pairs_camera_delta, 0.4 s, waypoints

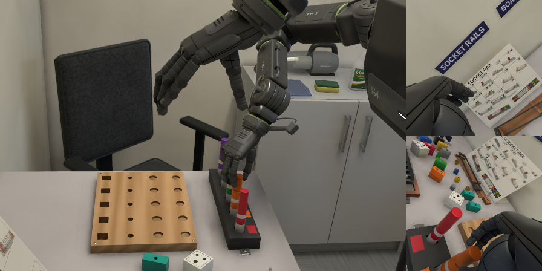R 82 100 1166, -7 91 41, -74 23 -64, 28, tips 12 19 105, 20 60 106, 5 60 105, -8 34 55, -18 33 50. L -1 -41 622, -7 90 44, 99 1 15, 81, tips 13 10 103, 18 -89 104, 3 -90 105, -11 -90 102, -24 -88 86. Base. Camera 720, 7 -90 -43

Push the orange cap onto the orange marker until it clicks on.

R: position x=+1 y=-31 z=-16 rotation rx=+0.6 ry=-0.1 rz=+0.3 grip=+1 thumb thumb_x=+0 thumb_y=+0 thumb_z=+0 index index_x=+0 index_y=+0 index_z=+0 middle middle_x=+0 middle_y=+0 middle_z=+0 ring ring_x=+0 ring_y=+0 ring_z=+1 little little_x=+0 little_y=+0 little_z=+0 | L: position x=+0 y=+0 z=+0 rotation rx=+0.1 ry=+0.0 rz=+0.0 | base forward=+0 left=+0 turn_left=+0.0
